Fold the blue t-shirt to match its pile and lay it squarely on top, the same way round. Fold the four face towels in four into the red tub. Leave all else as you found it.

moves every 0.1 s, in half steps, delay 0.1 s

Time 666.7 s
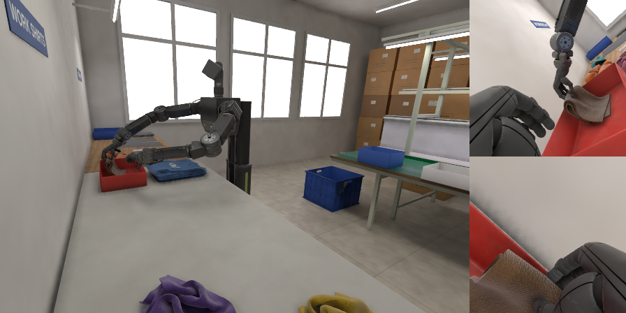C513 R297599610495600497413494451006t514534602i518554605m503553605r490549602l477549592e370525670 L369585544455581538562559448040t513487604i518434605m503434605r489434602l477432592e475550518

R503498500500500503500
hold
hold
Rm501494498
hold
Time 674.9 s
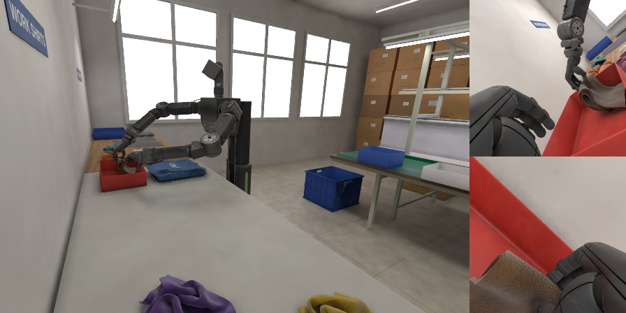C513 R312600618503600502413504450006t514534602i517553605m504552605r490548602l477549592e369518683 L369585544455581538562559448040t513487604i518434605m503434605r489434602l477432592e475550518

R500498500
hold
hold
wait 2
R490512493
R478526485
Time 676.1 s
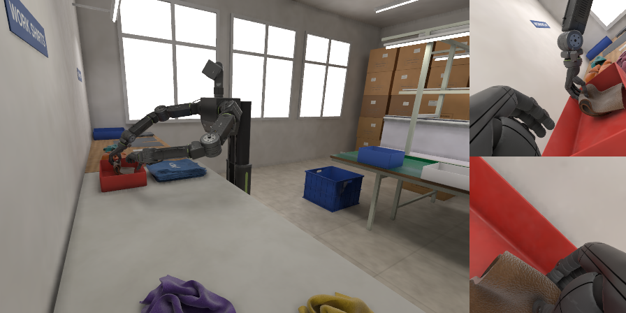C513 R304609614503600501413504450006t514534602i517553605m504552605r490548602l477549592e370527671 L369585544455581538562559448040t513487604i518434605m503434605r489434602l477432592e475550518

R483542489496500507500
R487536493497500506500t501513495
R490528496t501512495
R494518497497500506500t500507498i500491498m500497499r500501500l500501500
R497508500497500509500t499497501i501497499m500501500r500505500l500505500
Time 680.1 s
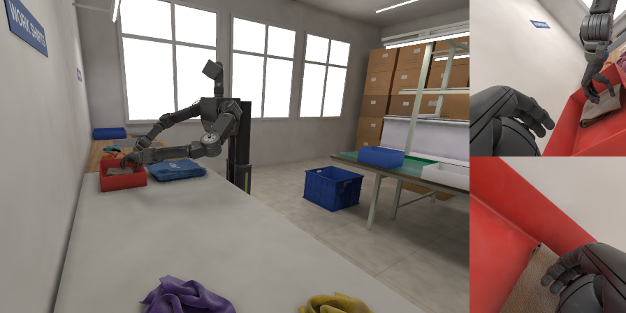C513 R327612611490599497405490470040t512513604i518566605m503566605r490566602l477568592e374539686 L369585544455581538562559448040t513487604i518434605m503434605r489434602l477432592e474550518

hold
hold
R509508505t500502500i500499500r500498500l500498500
R513518510t501508500i500496500m500498500r500496500l500495500
R516528510t500504500i500495500m500495500r500496500l500496500
R513530510t500500501i500498500m500498500l500497500
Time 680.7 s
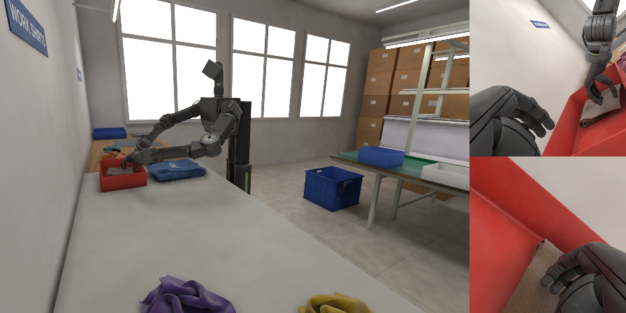C513 R329614612490599497405490470033t513518604i518563605m503564605r490562602l477564592e375540687 L369585544455581538562559448040t513487604i518434605m503434605r489434602l477432592e474550518

R509528505t500506499i500496499m500498499
R507528504499500501500t500500501i500499500m500498500
R504526501t500506499i500497500r500495500l500495500
R503524500499500504500t501511497i500494499m500496499r500494500e503512486
R500518500t502519494i500489498m500493499r500494500l500494500
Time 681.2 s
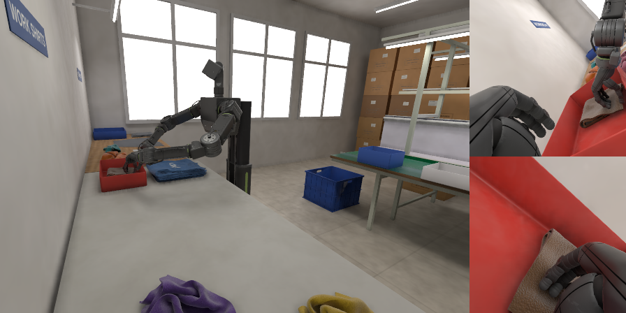C513 R330620612489599496405489470024t513523604i518559605m503561605r490559603l476560592e376543686 L369585544455581538562559448040t513487604i518434605m503434605r489434602l477432592e474550518

Rt502517495i500490498
R497508500i499492498m500495500r500496500l500497500
R497506500t500506499i499494499m500495500r500496500l500497500
R497506500t500505499i500494499r500496500l500497500
R497506500t500506498i500493499m500496500l501497500
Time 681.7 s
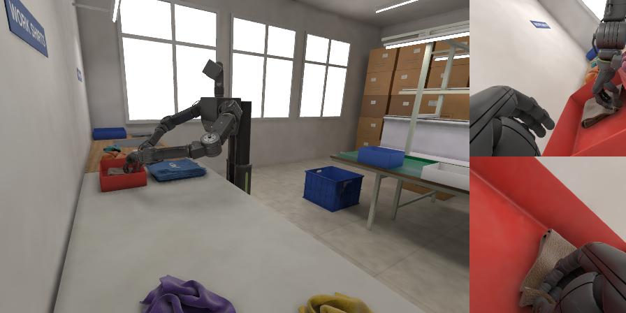C513 R329620612488599496406487470004t514536601i517551604m503554603r490553602l476554592e376543685 L370585544455581538562559448040t513487604i518434605m503434605r489434602l477432592e474550518

R494506500t500507497i500493498m500496500r500497500l501497500
R494506500t500508497i500492498m500496500r500497500l500497500
R494504500t500509497m501496500
R494504500r500498500l500498500
R494504500t500510496i499492497m500496500r500498500l500498500
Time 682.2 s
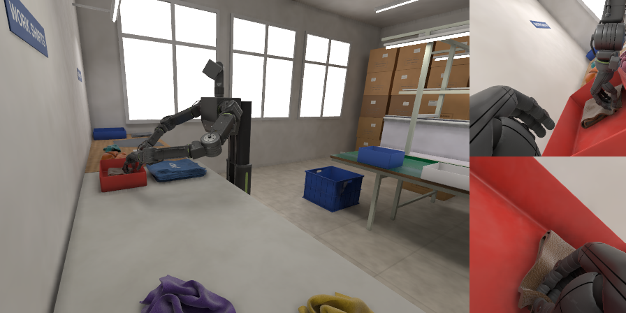C513 R327620611488599496405487470002t515536601i518550605m504551604r490548602l477550592e376543684 L370585544455581538562559448040t513487604i518434605m503434605r489434602l477432592e474550518

R494504500t500511496i499491497l500498500
Rr500499500
Rm500497499l500498500
Rt500512495i500490496m501496499r500499501
hold
R501498501
R501490501t500512495m500496499
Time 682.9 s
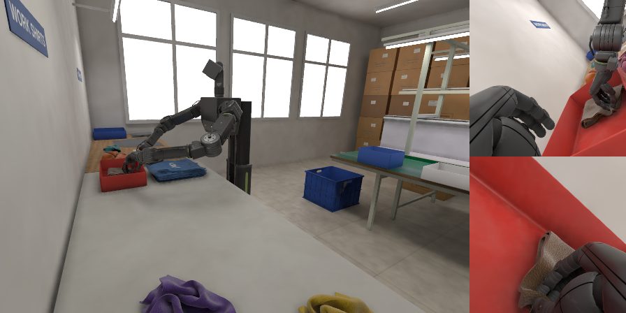C513 R327620611488599496405487470001t515536602i518550605m504549604r490545602l477547592e376543684 L370585544455581538562559448040t513487604i518434605m503434605r489434602l477432592e474550518

R501480501
R501470501l500499500
R501460501i499489497
R501454501i499489496
R501452501r500499500
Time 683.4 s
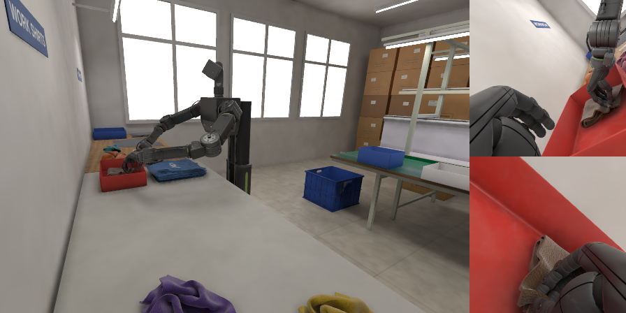C513 R327614611488599496405488470000t515536602i518550605m503549604r490545603l477546592e375541686 L369585544455581538562559448040t513487604i518434605m503434605r489434602l477432592e474550518

R500454500t500513495i499488496m500495499l500499500
R501468501t500513494
R503482500
Rt501514494m501495498r500499500l500499500
Ri500487496
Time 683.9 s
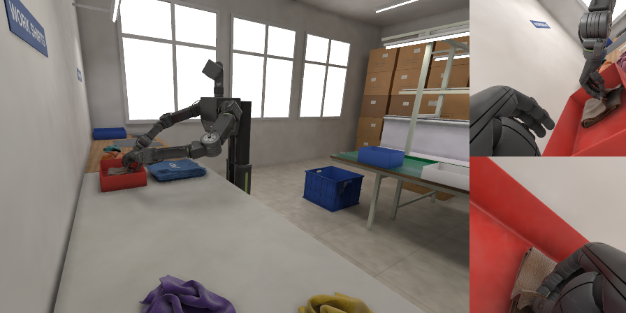C513 R327608611488599496405488470000t514536602i517549606m503548605r490544603l477546592e374538688 L369585544455581538562559448040t513487604i518434605m503434605r489434602l477432592e474550518

Rr500499500
Rt501515493i500487495m500495498r500499499l500499500
Rm500494498r500498500
R494484503e496488499 L511494497499496499500
R480458506500496503500t500516493e493474507 L527486487496490493500
R468434508497492506500i499487495e490462513 L542478479493484490500
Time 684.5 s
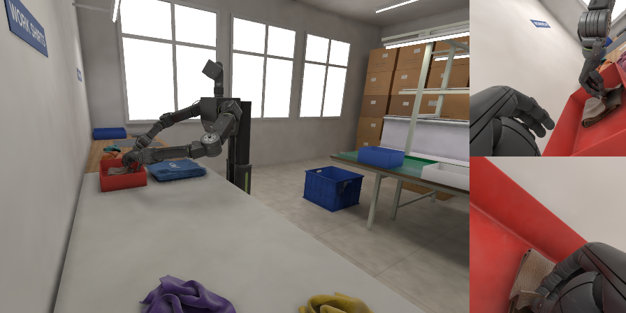C513 R325606611488599496406488470000t515536603i518549606m504547605r490542603l476544592e374536688 L371585544456582537563557448040t513487604i518434605m503434605r489434602l477432592e476549517

R465420508497490509500 L552472475491480489500
R466414506497492509500l500499500 L555470475490478487500e556436459
R470412505496492507500 L552472478491476486500e550430462
R475412503497492506500 L549474481491476486500e543424467
R482414505497490506500 L546478483491478486500
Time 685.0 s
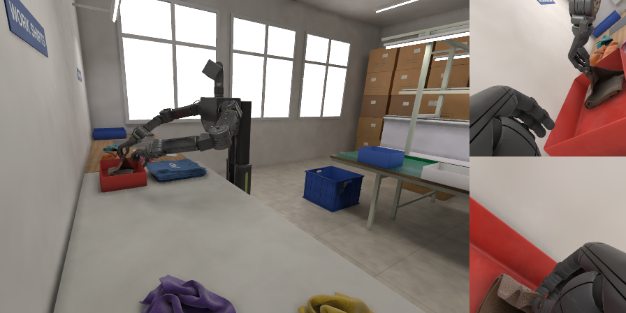C513 R318589612483598493408482464000t515536603i517549606m504547605r490542603l476543592e373528692 L381580538459588524576548456040t513487604i518434605m503434605r489434602l477432592e487536509

R490414502497490509500 L545480488493480487500
R497412500496490510500 L545482491496482490500
R503412497496490510500 L545482493497482492500
R507410496495488509500 L544484495498484493500
R511412491495488509500e502466516 L544484498498484493500
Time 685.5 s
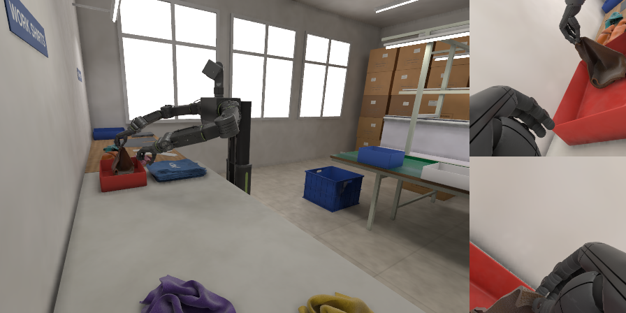C513 R317572612478597489412476458000t515536603i517549606m504547605r490542603l476543592e373522697 L390576535462591515584541465040t513487604i518434605m503434605r489434602l477432592e495523505

R511408488495488509500e500462511 L541486501500486492500
R511410486495488509500 L541488501500486492500e532480498
R514410483495488509500 L540488502498484493500e533494501
R515410481495490509500 L538490503497484492500
R517412480495490509500 L535490503497484492500
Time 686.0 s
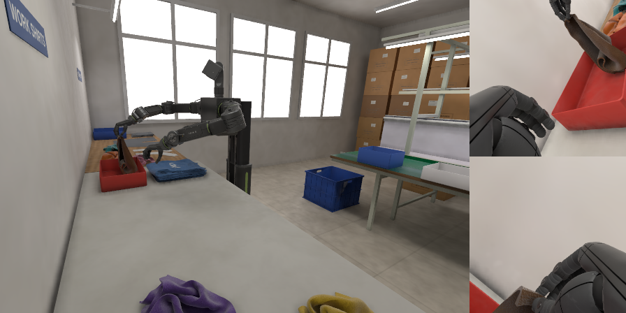C513 R319552608473595483418468452000t515536603i517549606m504547605r490542603l476543592e373514699 L398574535466594510590535475040t513487604i518434605m503434605r489434602l477432592e502519505

R518414478495490509500 L534490505498484493500
R516416477495488509500 L530490504498484493500
R518418476495488509500t500516493 L527492504497486494500
R519420474496490507500 L526492502497488494500
R523422470496490507500 L524492504498490496500
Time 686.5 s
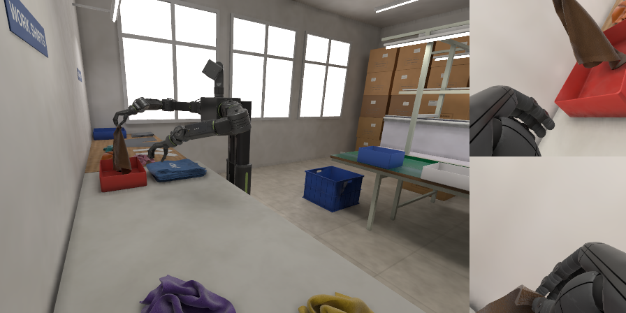C513 R322537603469593478424462447000t515537603i517549606m504547605r490542603l476543592e373510699 L404573535470595505594531483040t513487604i518434605m503434605r489434602l477432592e508520505

R528424465496490507500 L524492504500490494500
R533424463494490506500m500494497e495468476 L523494505500492494500
R536424460494492506500i499486495 L521494504500492494500
R539426457494492506500 L520494505500492494500
R543428452494492506500 L518492504498492496500
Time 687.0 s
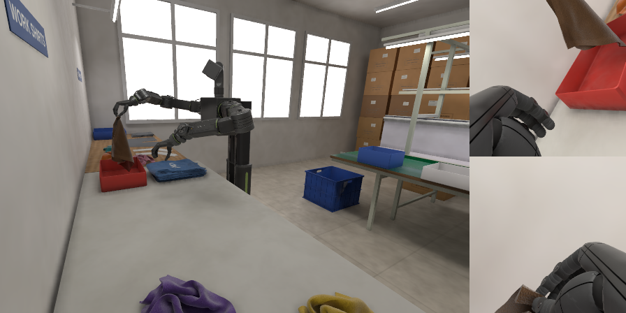C513 R328521595467591473429458444000t515537603i517549606m503547605r490542603l476543592e372503694 L408571536473596503596527489040t513487604i518434605m503434605r489434602l477432592e511519506

R547430448494490506500i500485494 L518494504498492496500
R551430447496490504500 L518494504500492494500
R554430444496490504500r500499500 L516496504500492494500
R557432441496492507500 L514496505500490494500
R558434439494492506500e500460442 L511496505498490496500
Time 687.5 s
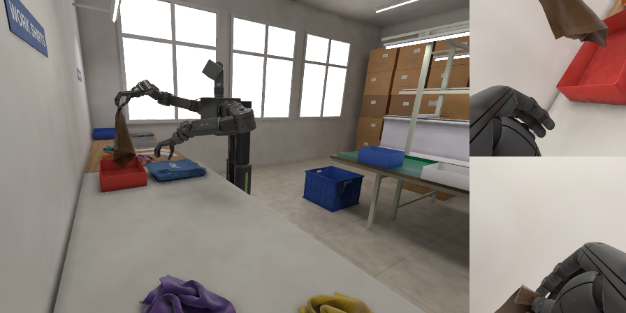C513 R339506582465588468435453441000t515537603i517549606m503547605r490541603l476543592e371498685 L412571536477597501597523495040t513487604i518434605m503434605r489434602l477432592e513519506

R559436435494492506500 L511496505500490494500
R551446447496492504500 L509496505
R533466465 L507498504500496497500
R515484487 L503498503
hold
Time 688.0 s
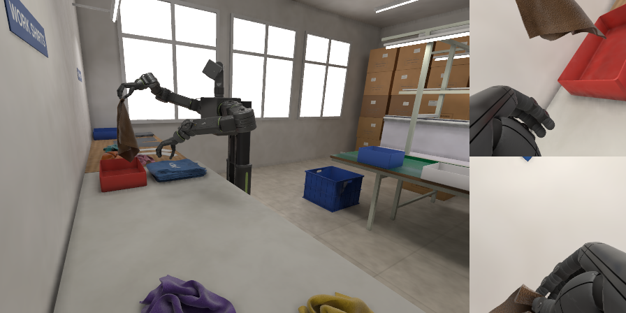C513 R346498573465587465438450439000t515537603i517549606m503547605r490541603l476543592e372492677 L413570536479598500598521499040t513487604i518434605m503434605r489434602l477432592e513519506

hold
hold
hold
R503498503
L502500504
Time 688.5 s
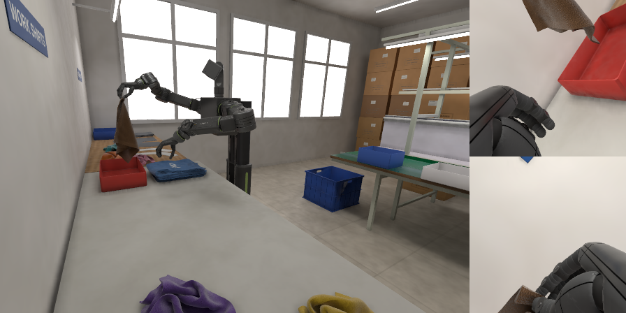C513 R346498574465587465438450439000t515537603i517549606m503547605r490541603l476543592e372492677 L413570536479598500598521499040t513487604i518434605m503434605r489434602l477432592e513519506

R503498506
hold
hold
hold
hold
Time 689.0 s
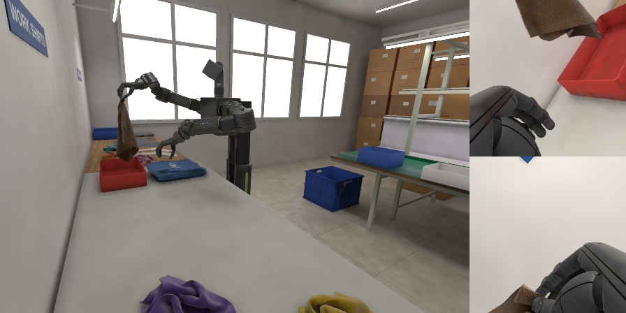C513 R346498574465587465438450439000t515537603i517549606m503547605r490541603l476543592e372492677 L413570537479598500598521499040t513487604i518434605m503434605r489434602l477432592e513519506

hold
R500498503
B499501500
B498505500
R503498503 B495512500
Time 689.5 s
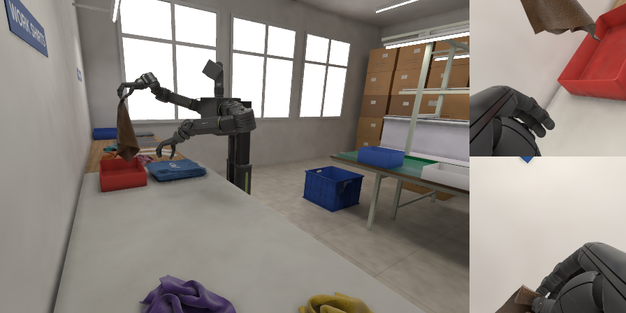C513 R347498574465587465438450439000t515537603i517549606m503547605r490541603l476543592e372492677 L413570536479598500598521499040t513487604i518434605m503434605r489434602l477432592e513519506

B492519500
B489525500
B487530500
B485536500
B483541500
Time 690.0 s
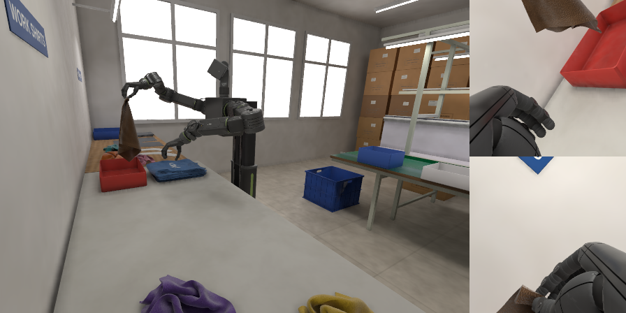C513 R359498565465587465438450439000t515537603i517549606m503547605r490541603l476543592e384492668 L425570528479598500598521499040t513487604i518434605m503434605r489434602l477432592e525519497

B480546500
B478551500
B476556500
B475559501
B473562501
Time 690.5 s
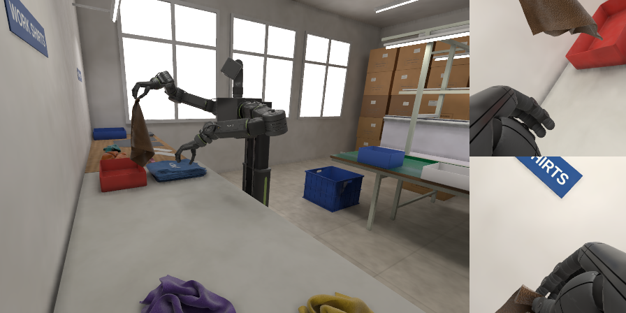C513 R382498547465587465438450439000t515537603i517549606m503547605r490541603l476543592e407492650 L448570510479598500598521499040t513487604i518434605m503434605r489434602l477432592e549519479

B472565500
B471567500
B471568500
B471569500
B470570500
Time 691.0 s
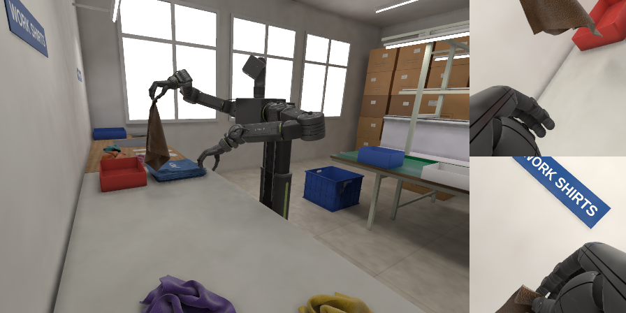C513 R415498521465587465438450439000t515537603i517549606m503547605r490541603l476543592e437492627 L482570484479598500598521499040t513487604i518434605m503434605r489434602l477432592e579519456

B470570500
B470570500
L503498503 B471568500
B472566501
B473563501
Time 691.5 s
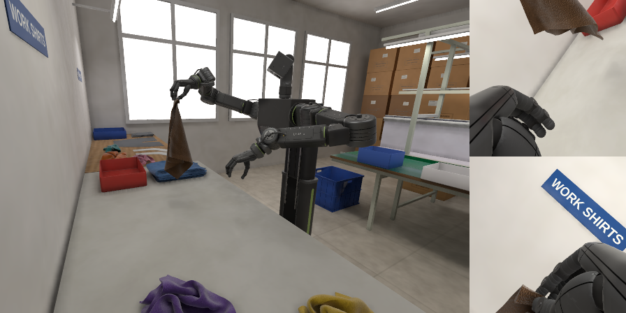C513 R444498499464587465438450439000t515537603i517549606m503547605r490541603l476543592e468492603 L510570462479598500598521499040t513487604i518434605m503434605r489434602l477432592e610519432

B474561500
B475557500
B477553500
B479549500
B481544500
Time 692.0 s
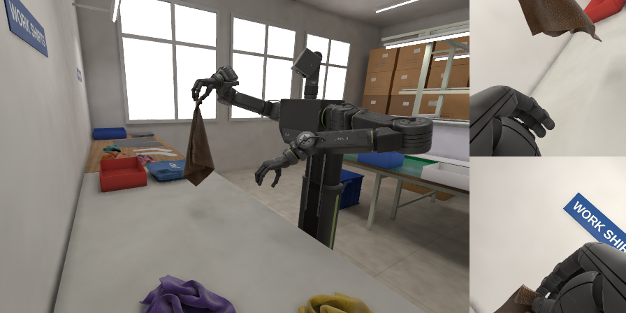C513 R471498479464587465438450439000t515537603i517549606m503547605r490541603l476543592e494492584 L537570442479598500598521499040t513487604i518434605m503434605r489434602l477432592e635519413

B484539500
B486533500
B489527500
B491521500
B493515500
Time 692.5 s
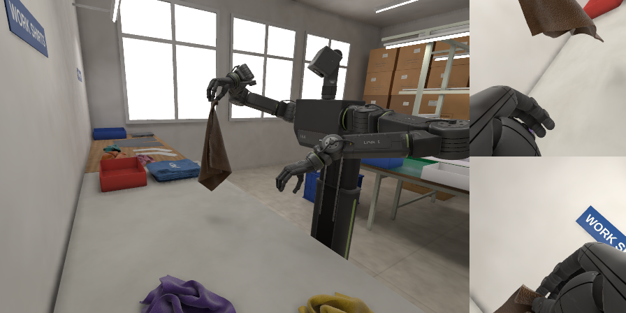C513 R483498469465587465438450439000t515537603i517549606m503547605r490541603l476543592e508492573 L550570432479598500598521499040t513487604i518434605m503434605r489434602l477432592e649519402

B496509500
hold
hold
hold
hold
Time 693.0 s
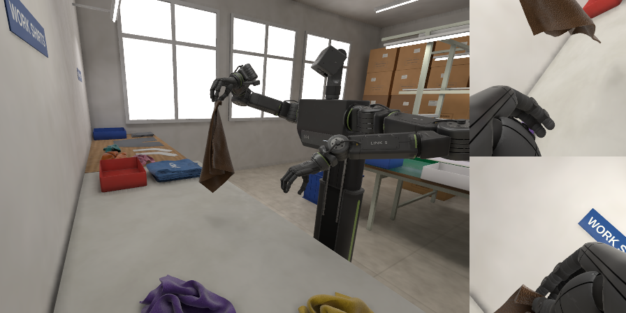C513 R484498468465587465438450439000t515537603i517549606m503547605r490541603l476543592e510492571 L551570431479598500598521499040t513487604i518434605m503434605r489434602l477432592e651519401

hold
hold
hold
hold
hold
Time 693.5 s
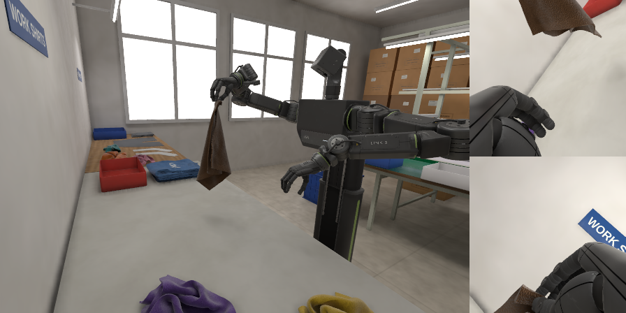C513 R485498468465587465438450439000t515537603i517549606m503547605r490541603l476543592e510492571 L551570431479598500598521499040t513487604i518434605m503434605r489434602l477432592e651519401

hold
hold
hold
hold
hold
